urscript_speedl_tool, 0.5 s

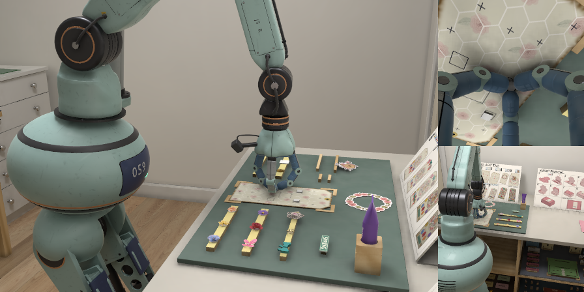R 120 432 1031, 0 100 0, 28 0 96, 9, tips 0 -11 132, 12 5 133, -12 6 133. Base. Camera 446, -1 30 95, 100 2 0

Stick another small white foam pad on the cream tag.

speedl(in_tool([0.000, 0.000, -0.014, 0.00, 0.00, 0.00]), a=5)
rq_move(225)
set_thumb([0.000, -0.014, 0.001])
set_index([0.010, 0.006, 0.002])
set_middle([-0.010, 0.004, 0.002])
set_base([0.000, 0.000, 0.000])
